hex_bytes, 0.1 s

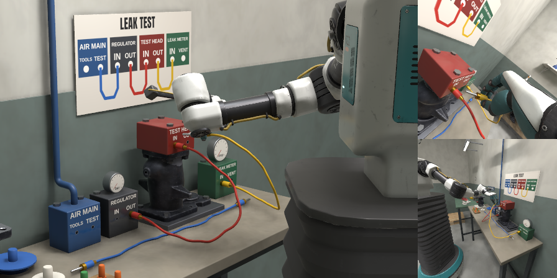R -5 359 1638, 9 89 44, 27 -45 85, 7, tips 15 34 124, 25 56 126, 7 57 125, -10 43 56, -22 42 51. Base. Camera 1411, 0 22 97, 100 -1 0

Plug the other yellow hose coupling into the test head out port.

7FC82784588A7D58B8FFF800800800800800800800800800800800800800800800800800800
